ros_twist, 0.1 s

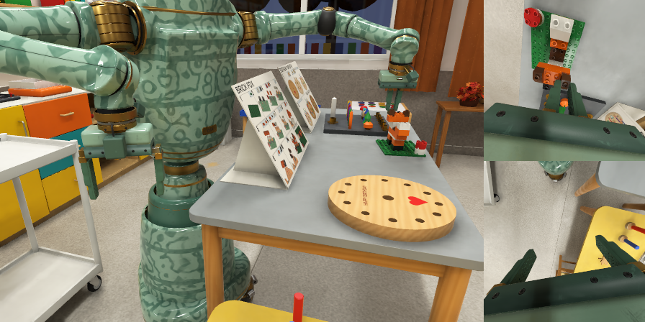R 333 -388 852, -1 0 -100, 68 74 0, 110. L 526 516 888, -10 19 -98, -87 -49 0, 14. Base. Camera 852 -664 1110, -61 71 -35, 76 65 -1

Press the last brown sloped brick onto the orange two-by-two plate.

right_twist: {linear: {x: 0.000, y: 0.000, z: 0.000}, angular: {x: 0.00, y: 0.00, z: 0.00}}
right_gripper: {position: 0.110}
left_twist: {linear: {x: 0.000, y: 0.000, z: 0.000}, angular: {x: 0.00, y: 0.00, z: 0.00}}
left_gripper: {position: 0.000}
cmd_vel: {linear: {x: 0.000, y: 0.000}, angular: {z: 0.00}}
